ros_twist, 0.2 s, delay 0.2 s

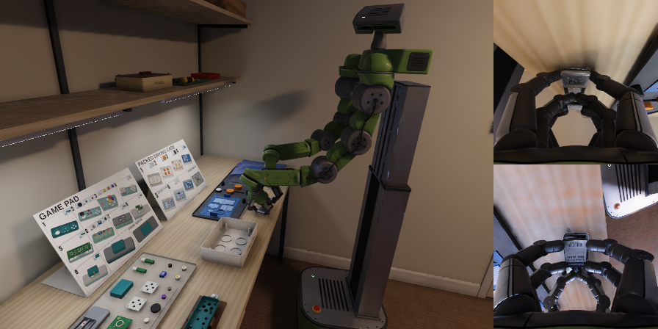R 446 48 35, 0 -1 -100, -93 37 0, 27, tips 18 -22 129, 18 21 129, -18 21 129, -18 -22 129. L 471 108 26, -20 -50 -84, 93 -37 0, 39, tips 18 27 147, 18 -28 147, -18 -6 141, -18 6 141. Base. Camera 399 1378 730, 11 -93 -35, -99 -13 3

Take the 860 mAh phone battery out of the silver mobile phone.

right_twist: {linear: {x: -0.023, y: -0.217, z: -0.042}, angular: {x: 0.00, y: 0.00, z: 0.00}}
right_gripper: {position: 0.012}
right_thumb: {thumb_x: 0.000, thumb_y: 0.000, thumb_z: 0.000}
right_index: {index_x: 0.000, index_y: 0.000, index_z: 0.000}
right_middle: {middle_x: 0.000, middle_y: 0.000, middle_z: 0.000}
right_ring: {ring_x: 0.000, ring_y: 0.000, ring_z: 0.000}
left_twist: {linear: {x: 0.000, y: 0.000, z: 0.000}, angular: {x: 0.00, y: 0.00, z: 0.00}}
left_gripper: {position: 0.044}
left_thumb: {thumb_x: 0.000, thumb_y: 0.011, thumb_z: 0.001}
left_index: {index_x: 0.000, index_y: -0.010, index_z: 0.001}
left_middle: {middle_x: 0.000, middle_y: -0.009, middle_z: 0.003}
left_ring: {ring_x: 0.000, ring_y: 0.008, ring_z: 0.002}
cmd_vel: {linear: {x: 0.000, y: 0.000}, angular: {z: 0.00}}
